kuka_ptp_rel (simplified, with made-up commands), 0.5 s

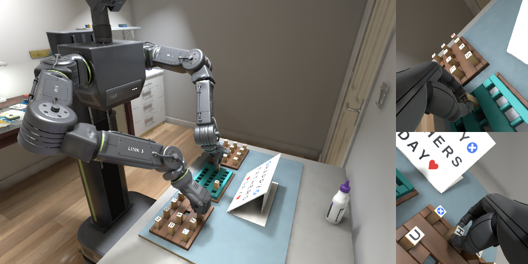R joints 81 45 -113 97 38 -43 74, 562 -190 52, 0 0 -100, 99 14 0, 3, tips 13 27 104, 14 50 105, 6 37 55, -8 33 50, -18 33 45. L joints 94 -9 -140 67 104 -81 159, 516 60 56, 0 0 -100, 0 -100 0, 4, tips 13 -29 104, 13 -51 104, 5 -38 53, -8 -36 47, -18 -35 43. Torso joints 683. Base. Camera 791 -657 588, -41 79 -45, 89 46 1

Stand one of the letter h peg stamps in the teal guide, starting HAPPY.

R: PTP_REL {A1 4.63, A2 2.12, A3 0.76, A4 4.17, A5 5.24, A6 -2.85, A7 -3.68}
R: GRIP(0.0)
R: SET_middle({middle_x 0.0, middle_y 1.0, middle_z -0.5})
R: SET_little({little_x -0.4, little_y 1.0, little_z -0.6})
L: PTP_REL {A1 0.28, A2 0.10, A3 0.11, A4 0.30, A5 0.04, A6 -0.09, A7 0.07}
L: GRIP(7.6)
L: SET_thumb({thumb_x -1.2, thumb_y 12.9, thumb_z 3.7})
L: SET_index({index_x -2.0, index_y -11.2, index_z 2.2})
